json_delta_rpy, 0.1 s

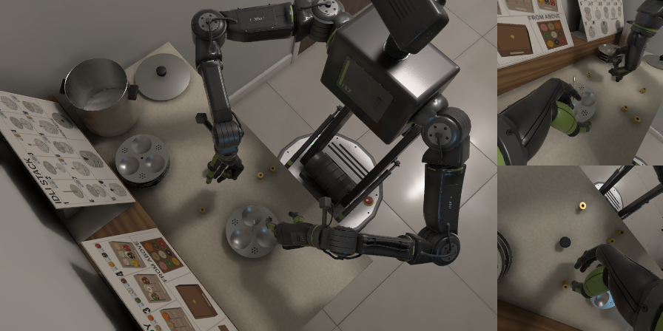R 515 -131 96, 68 8 -73, -74 2 -68, 25, tips 15 27 125, 24 66 126, 6 67 125, -10 40 66, -22 39 60. L 448 88 111, -26 -57 -78, -91 40 1, 31, tips 15 -15 125, 15 -79 125, 6 -43 74, -10 -40 66, -21 -39 60. Base. Camera 761 267 1349, -26 -27 -93, -76 65 2

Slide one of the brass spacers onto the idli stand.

{"right": {"position": {"x": 11.1, "y": -15.6, "z": 0.1}, "rotation": {"roll": -0.3, "pitch": 1.3, "yaw": -8.4}}, "left": {"position": {"x": -5.4, "y": -26.4, "z": -0.5}, "rotation": {"roll": -0.1, "pitch": 0.2, "yaw": -2.0}}}
